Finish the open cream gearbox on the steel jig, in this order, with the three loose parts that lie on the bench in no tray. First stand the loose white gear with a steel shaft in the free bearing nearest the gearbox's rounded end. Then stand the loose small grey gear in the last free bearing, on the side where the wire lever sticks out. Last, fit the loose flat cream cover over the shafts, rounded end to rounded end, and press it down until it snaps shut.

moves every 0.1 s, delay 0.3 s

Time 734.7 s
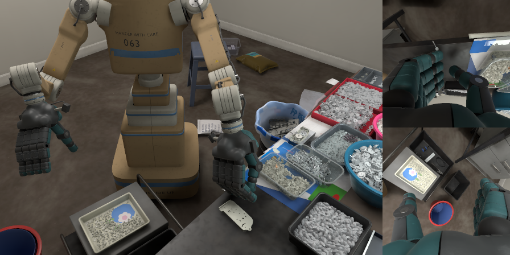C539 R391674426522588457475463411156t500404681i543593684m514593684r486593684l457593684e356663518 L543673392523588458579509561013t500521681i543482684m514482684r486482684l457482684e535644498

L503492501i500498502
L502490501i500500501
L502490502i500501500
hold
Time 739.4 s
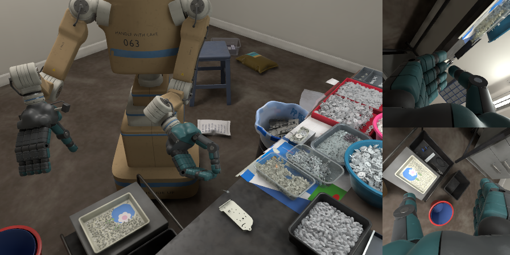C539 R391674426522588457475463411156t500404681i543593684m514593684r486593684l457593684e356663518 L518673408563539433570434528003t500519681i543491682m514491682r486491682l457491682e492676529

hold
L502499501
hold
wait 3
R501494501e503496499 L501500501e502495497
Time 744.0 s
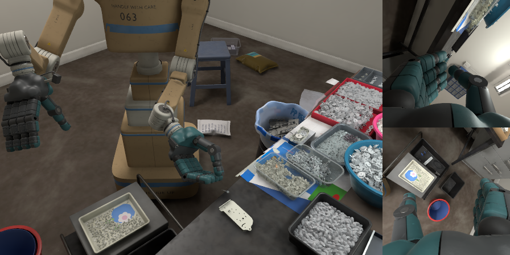C539 R391649426522587456475462411156t500404681i543593684m514593684r486593684l457593684e359637520 L520673405563526427558422523003t500519681i543491682m514491682r486491682l457491682e496652535

L500511502500501500500
hold
hold
L501498501
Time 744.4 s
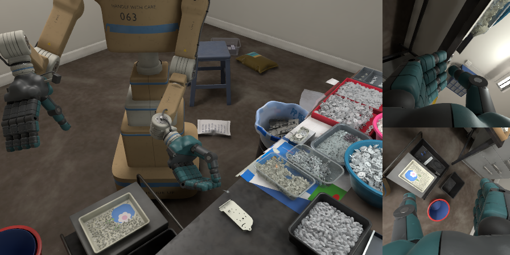C539 R391649426522587456475462411156t500404681i543593684m514593684r486593684l457593684e359637520 L519681406563522426555419522003t500519681i543491682m514491682r486491682l457491682e495652535

hold
hold
hold
hold
hold
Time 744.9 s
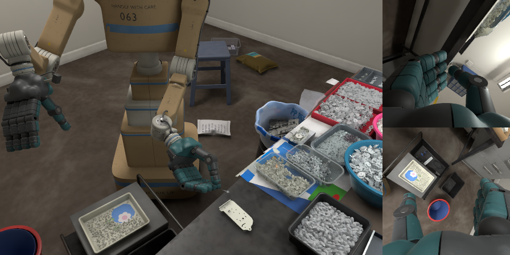C539 R391649426522587456475462411156t500404681i543593684m514593684r486593684l457593684e359637520 L519683406563523425555419522003t500519681i543491682m514491682r486491682l457491682e496652535

hold
L504498499
L506499497
L507499496
L507498496
L506498497
L505499498
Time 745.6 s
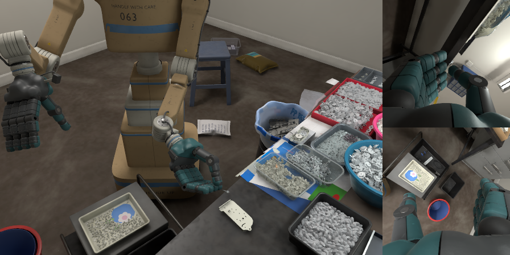C539 R391649426522587456475462411156t500404681i543593684m514593684r486593684l457593684e359637520 L520684404563523425555419522003t500519681i543491682m514491682r486491682l457491682e497652534

L504498498
L504498499
L502498500
hold
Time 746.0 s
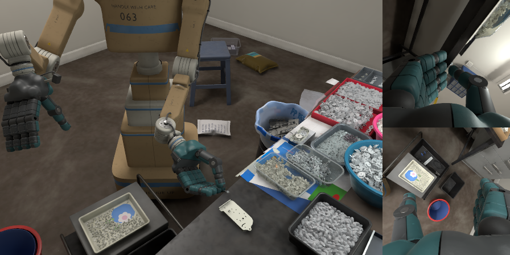C539 R391649426522587456475462411156t500404681i543593684m514593684r486593684l457593684e359637520 L523684403563523425555419522003t500519681i543491682m514491682r486491682l457491682e498651532

hold
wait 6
L502498500
L504498499
L504498499
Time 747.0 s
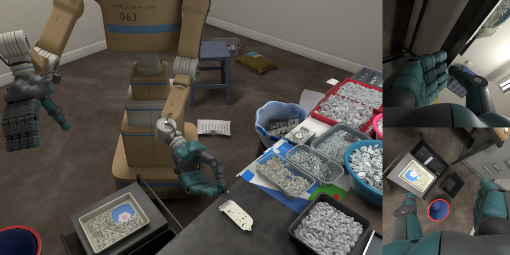C539 R391649426522587456475462411156t500404681i543593684m514593684r486593684l457593684e359637520 L523684402563523425555420522003t500519681i543491682m514491682r486491682l457491682e499650531

L503498499
L503498500
L503498500
L502498500
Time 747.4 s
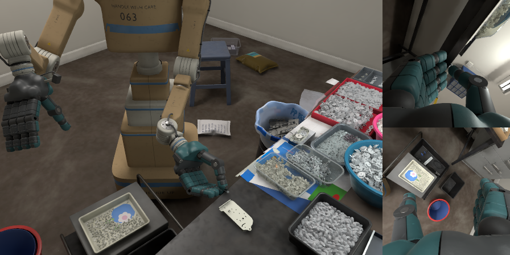C539 R391649426522587456475462411156t500404681i543593684m514593684r486593684l457593684e359637520 L524684401563523425555419522003t500519681i543491682m514491682r486491682l457491682e499650531

L502498500
hold
Li500501500m500501500r500501500l500501500
L501498501
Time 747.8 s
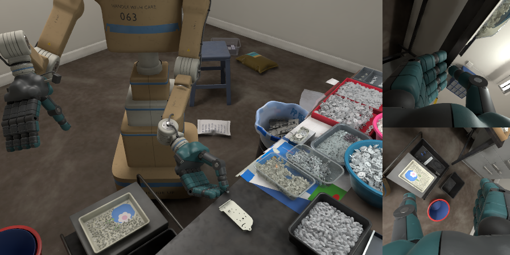C539 R391649426522587456475462411156t500404681i543593684m514593684r486593684l457593684e359637520 L525684400563523425555419522003t500519681i543491682m514491682r486491682l457491682e500650530

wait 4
Li500499500m500499500r500499500l500499500
hold
hold
L501497501
L501496501i500501500m500501500r500501500l500501500
L501495501
L501495501
L501495501
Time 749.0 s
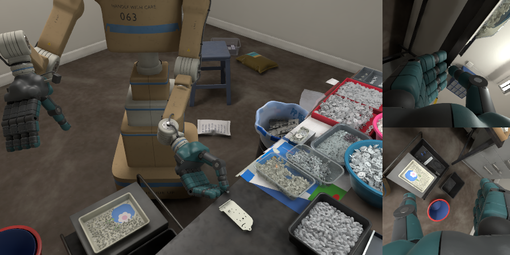C539 R391649426522587456475462411156t500404681i543593684m514593684r486593684l457593684e359637520 L525683400563523425555419522003t500519681i543491682m514491682r486491682l457491682e500650530

L501496501
L501496501
hold
L501497502
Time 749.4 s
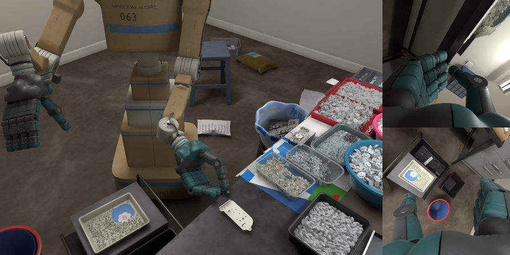C539 R391649426522587456475462411156t500404681i543593684m514593684r486593684l457593684e359637520 L525682400563523425555419522002t500519681i543491682m514491682r486491682l457491682e500650530

L501497502i500499500m500499500r500499500l500499500
hold
hold
hold
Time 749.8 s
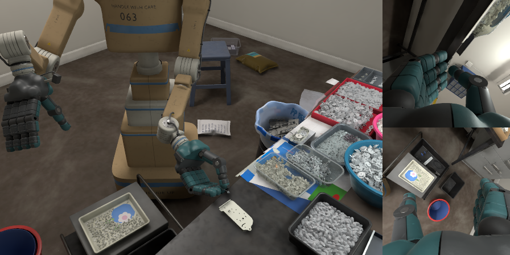C539 R391649426522587456475462411156t500404681i543593684m514593684r486593684l457593684e359637520 L525681400563523425555420522002t500519681i543492682m514492682r486492682l457492682e500650530

hold
hold
hold
hold
hold
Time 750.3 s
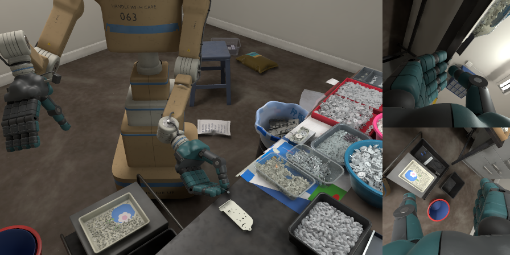C539 R391649426522587456475462411156t500404681i543593684m514593684r486593684l457593684e359637520 L525681400563523425555419522002t500519681i543491682m514491682r486491682l457491682e500650530

hold
Lt500497499
hold
Lt500497499
Lt500497499
Lt500497499
Lt500497499
hold
Lt500498499
Lt500498499
hold
Lt500498500
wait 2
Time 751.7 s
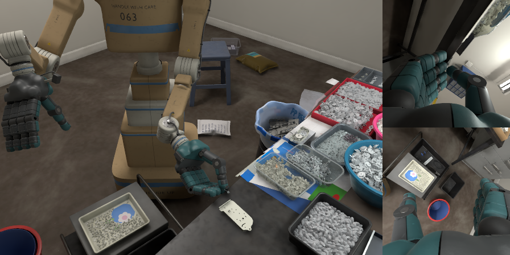C539 R391649426522587456475462411156t500404681i543593684m514593684r486593684l457593684e359637520 L525681400563523425555420522000t500514679i543491682m514491682r486491682l457491682e500650530

Lt500498500
Lt500498499
Lt500497499i500501500m500501500r500501500l500501500
hold
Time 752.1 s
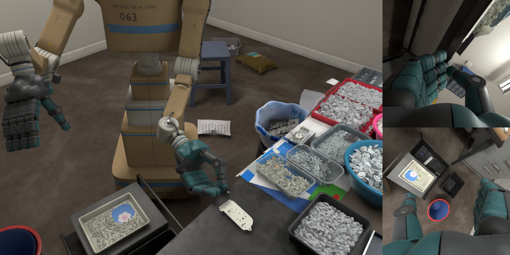C539 R391649426522587456475462411156t500404681i543593684m514593684r486593684l457593684e359637520 L525681400563523425555419522000t500513679i543491682m514491682r486491682l457491682e500650530

Lt500497499
hold
hold
L500497501t500497499
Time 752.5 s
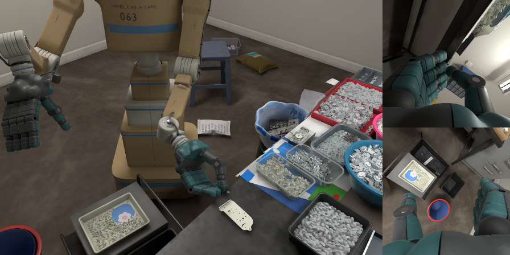C539 R391649426522587456475462411156t500404681i543593684m514593684r486593684l457593684e359637520 L525681400563523425555419522000t500511679i543491682m514491682r486491682l457491682e500650530

L500496501
L501495501
L501496502
L501496502
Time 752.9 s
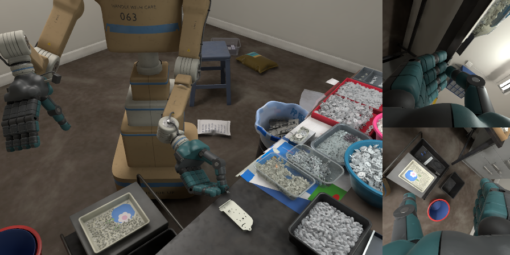C539 R391649426522587456475462411156t500404681i543593684m514593684r486593684l457593684e359637520 L525681400563523425555419522000t500511678i543491682m514491682r486491682l457491682e500650530

hold
hold
L501497501
hold
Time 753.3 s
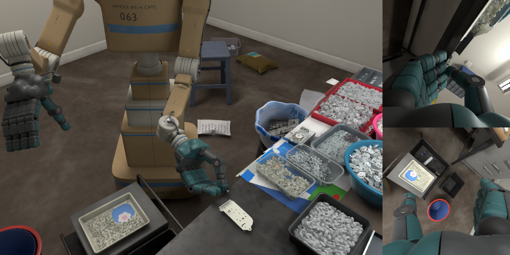C539 R391649426522587456475462411156t500404681i543593684m514593684r486593684l457593684e359637520 L525680400563523425555420522000t500510678i543491682m514491682r486491682l457491682e500650531

hold
hold
hold
hold
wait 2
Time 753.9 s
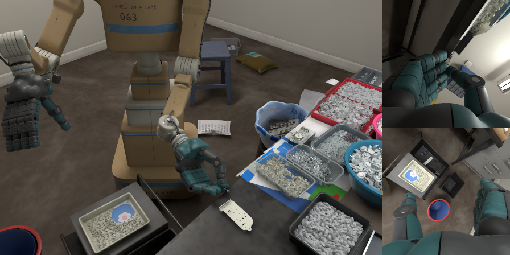C539 R391649426522587456475462411156t500404681i543593684m514593684r486593684l457593684e359637520 L525680400563523425555420522000t500510678i543491682m514491682r486491682l457491682e500650531

hold
L500492502
L500485502
L501482501
L502482500499498501500
L504482500498497503500
L504483499498497504500
L505485500498495505500
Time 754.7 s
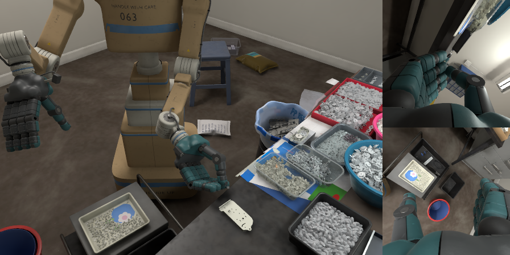C539 R391649426522587457475462411156t500404681i543593684m514593684r486593684l457593684e359637520 L525676401563523425555420522000t500510678i543491682m514491682r486491682l457491682e500651532

L505487500497494507500
L504490500496494508500
L504493500496493508500
L503496501497493509500
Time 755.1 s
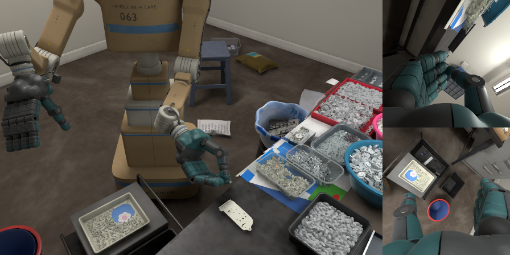C539 R391649426522587456475462411156t500404681i543593684m514593684r486593684l457593684e359637520 L526669400565525428558423527000t500510678i543491682m514491682r486491682l457491682e500649530

L503497500497493509500
L504497501496492509500
L504497501496492510500
L503497501496492510500
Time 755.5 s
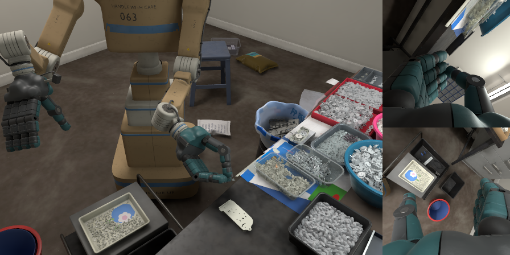C539 R391649426522587456475462411156t500404681i543593684m514593684r486593684l457593684e359637520 L528666400569529434564433537000t500510678i543491682m514491682r486491682l457491682e500647526

L503497500496492509500
L503497500496492509500
L504497501496493510500
L504497501496493510500
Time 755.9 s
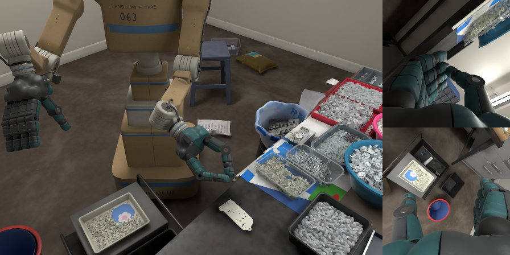C539 R391649426522587456475462411156t500404681i543593684m514593684r486593684l457593684e359637520 L529666399572536440568445549000t500510678i543491682m514491682r486491682l457491682e500643521

L503497501497492509500
L503497501497492509500
L504497501496492510500
L504497501496493510500
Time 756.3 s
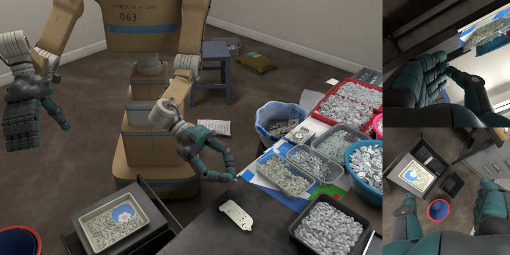C539 R391649426522587456475462411156t500404681i543593684m514593684r486593684l457593684e359637520 L530666399573542446569458559000t500510678i543491682m514491682r486491682l457491682e501640517

L504497501496493509500
L504497501496492509500
L504497501496492510500
L504496501496493510500
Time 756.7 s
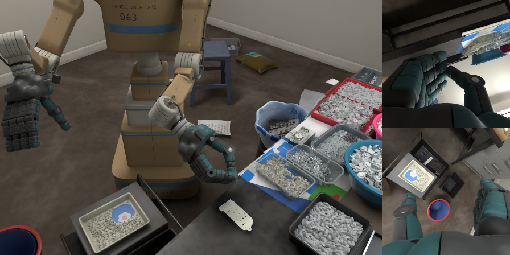C539 R391649426522587456475462411156t500404681i543593684m514593684r486593684l457593684e359637520 L531665399572549451566470568000t500510678i543491682m514491682r486491682l457491682e502636513

L504498501497493510500
L504497501497492509500
L504496501496492509500
L503498501496493510500
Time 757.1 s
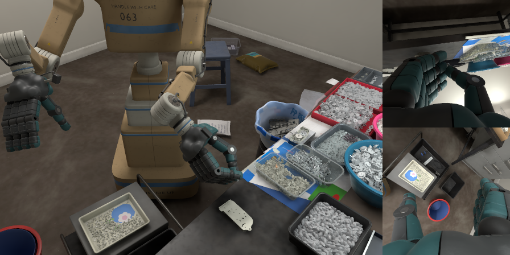C539 R391649426522587456475462411156t500404681i543593684m514593684r486593684l457593684e359637520 L533665399570557457561485578000t500510678i543491682m514491682r486491682l457491682e505633509

L504497501496493510500
L504496501496492510500
L504497501496492510500
L504497501496493509500
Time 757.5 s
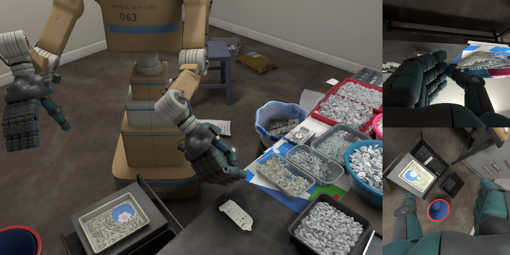C539 R391649426522587456475462411156t500404681i543593684m514593684r486593684l457593684e359637520 L534665399566565461552498585000t500510678i543491682m514491682r486491682l457491682e507629506

L504498502496493509500
L504498502496492510500
L505498502496492510500
L505498502496493509500
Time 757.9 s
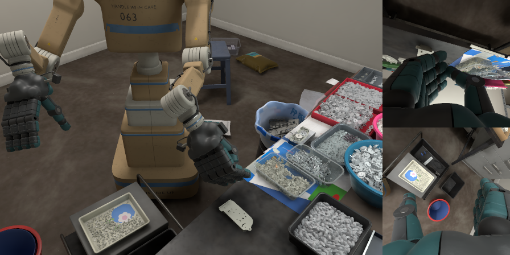C539 R391649426522587456475462411156t500404681i543593684m514593684r486593684l457593684e359637520 L535664398561571465542508590000t500510678i543491682m514491682r486491682l457491682e510626504

L504499502497493509500
L505499503497492510500
L504500503496492510500
L505500503496493509500
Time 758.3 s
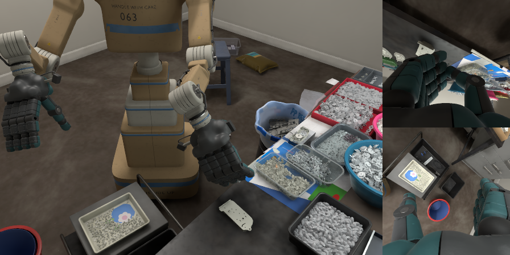C539 R391649426522587456475462411156t500404681i543593684m514593684r486593684l457593684e359637520 L537664399554578467528520594000t500510678i543491682m514491682r486491682l457491682e514625503

L505500503496493509500
L505500503496492510500
L505500503496492510500
L504500503496493509500
